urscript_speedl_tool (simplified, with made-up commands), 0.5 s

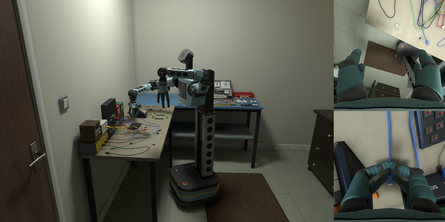R -325 750 2135, -1 100 1, -53 0 -85, 0, tips 18 -6 128, 19 4 128, -19 14 130, -19 -12 131. L -32 470 1587, 0 100 0, -30 0 96, 112, tips 19 66 131, 19 -66 131, -19 -66 131, -19 66 131. Base. Camera 1600, 0 31 95, 100 1 0

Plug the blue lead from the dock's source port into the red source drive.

right: speedl(in_tool([0.028, 0.129, -0.145, -0.02, -0.08, -0.38]), a=5)
right: rq_move(255)
right: set_thumb([0.000, 0.000, 0.000])
right: set_index([0.000, 0.000, 0.000])
right: set_middle([0.000, 0.000, 0.000])
right: set_ring([0.000, 0.000, 0.000])
left: speedl(in_tool([0.000, 0.000, 0.000, 0.00, 0.00, 0.00]), a=5)
left: rq_move(0)
left: set_thumb([0.000, 0.000, 0.000])
left: set_index([0.000, 0.000, 0.000])
left: set_middle([0.000, 0.000, 0.000])
left: set_ring([0.000, 0.000, 0.000])
set_base([0.000, 0.000, 0.000])
